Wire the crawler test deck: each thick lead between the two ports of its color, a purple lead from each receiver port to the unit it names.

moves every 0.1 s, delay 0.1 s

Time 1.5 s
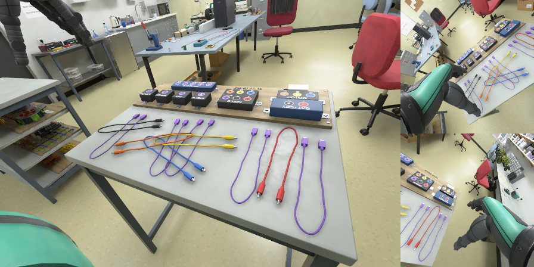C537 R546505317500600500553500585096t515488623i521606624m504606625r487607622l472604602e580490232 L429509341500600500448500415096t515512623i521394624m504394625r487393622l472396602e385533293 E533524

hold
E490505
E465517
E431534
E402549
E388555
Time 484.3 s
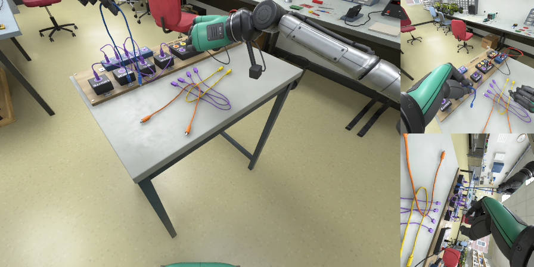C551 R492564384474557578404495472013t515527624i515568626m507544574r490540566l479539560e583546293 L443537378554583516528500404000t511458625i517451625m506455563r490457556l478458551e388533278 E500540

hold
hold
hold
hold
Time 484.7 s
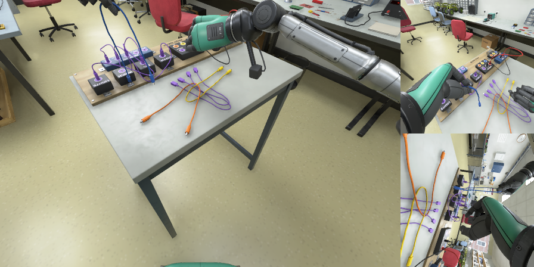C551 R492564384474557578404495472013t515527624i515568626m507544574r490540566l479539560e583546293 L443537378554583516528500404000t511458625i517451625m506455563r490457556l478458551e388533278 E500540

hold
hold
hold
hold
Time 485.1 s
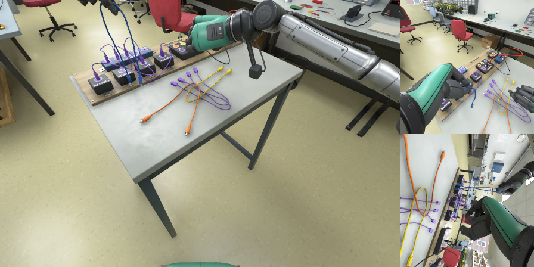C551 R492564384474557578404495472013t515527624i515568626m507544574r490540566l479539560e583546293 L443537378554583516528500404000t511458625i517451625m506455563r490457556l478458551e388533278 E500540

hold
hold
hold
hold
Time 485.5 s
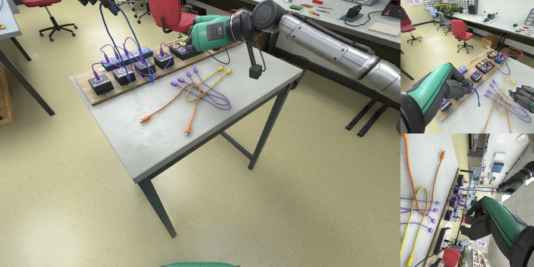C551 R492564384474557578404495472013t515527624i515568626m507544574r490540566l479539560e583546293 L443537378554583516528500404000t511458625i517451625m506455563r490457556l478458551e388533278 E500540

hold
hold
hold
hold
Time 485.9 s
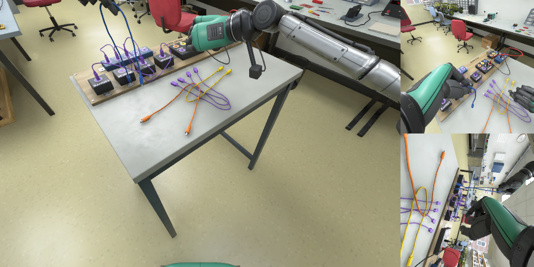C551 R492564384474557578404495472013t515527624i515568626m507544574r490540566l479539560e583546293 L443537378554583516528500404000t511458625i517451625m506455563r490457556l478458551e388533278 E500540

hold
L501499495
L503500491
L504500487501500500500e492498491
